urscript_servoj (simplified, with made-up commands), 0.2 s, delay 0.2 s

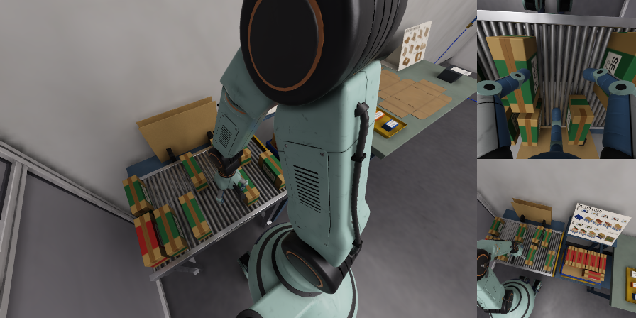R joints -11 14 141 -4 17 -48, 299 58 127, 3 0 -100, 46 89 2, 93, tips 0 -54 146, 47 27 146, -47 27 146. Torso joints 306. Base. Head -31 55. Camera 32 172 748, 49 -30 -82, -52 -85 0
servoj([-0.1885, 0.2506, 2.4685, -0.0697, 0.2925, -0.8361])
rq_move(89)
set_thumb([0.000, -0.054, 0.146])
set_index([0.047, 0.027, 0.146])
set_middle([-0.047, 0.027, 0.146])
set_torso([0.306])
set_base([0.000, 0.000, 0.0000])
set_head([-0.5465, 0.9586])

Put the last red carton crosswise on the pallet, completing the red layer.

servoj([-0.5364, 0.3361, 2.3179, -0.1324, 0.3717, -0.6072])
set_base([0.000, 0.000, 0.0001])
